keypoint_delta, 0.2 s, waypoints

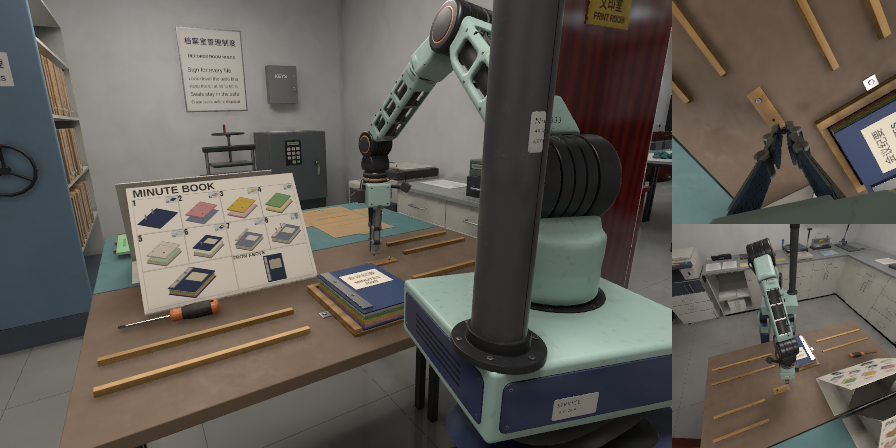R 97 346 1010, -1 100 2, 16 2 -99, 9. Base. Camera 411, -1 27 96, 100 3 0

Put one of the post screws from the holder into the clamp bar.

R493479452493499494501500516 B500500500
